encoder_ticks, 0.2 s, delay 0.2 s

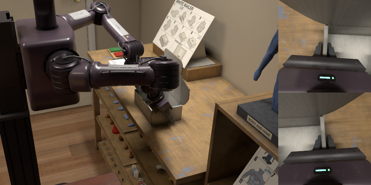R joints 94 28 -110 109 -71 -33 169, 507 -101 20, 50 -8 -86, -1 -100 9, 20. L joints 96 29 -112 109 -67 -32 164, 513 106 20, 50 6 -86, -3 -100 -8, 20. Torso joints 613. Base. Camera -90 -1219 829, 33 82 -48, 93 -37 1
3118,2366,793,3286,1241,1676,3972,20,3135,2383,772,3286,1285,1688,3916,20,613,0,0,2048

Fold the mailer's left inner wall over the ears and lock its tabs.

3112,2383,785,3305,1269,1639,3970,26,3125,2400,765,3300,1324,1653,3910,26,611,0,0,2048
